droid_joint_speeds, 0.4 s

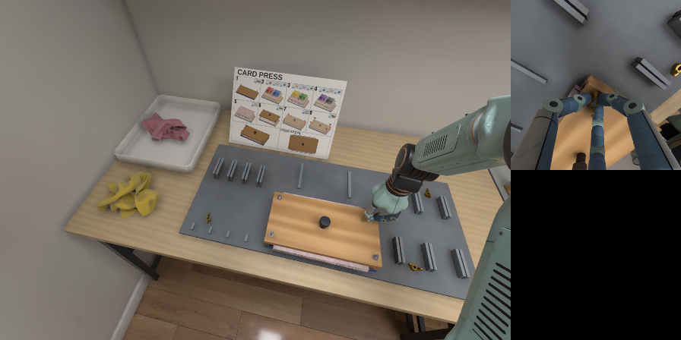R joints 6 33 109 1 32 168, 456 -49 80, -1 0 -100, -100 -10 1, 10, tips 0 -16 147, 10 6 146, -7 8 147. Torso joints 293. Base. Camera 44 227 738, 60 14 -79, 23 -97 0

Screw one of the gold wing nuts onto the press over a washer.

[0.01, -0.01, 0.02, 0.00, -0.01, -0.01, 1.00, 0.000, 0.000, 0.000, 0.000, 0.000, 0.000, 0.000, 0.000, 0.000, 0.000, 0.000, 0.000, 0.000]
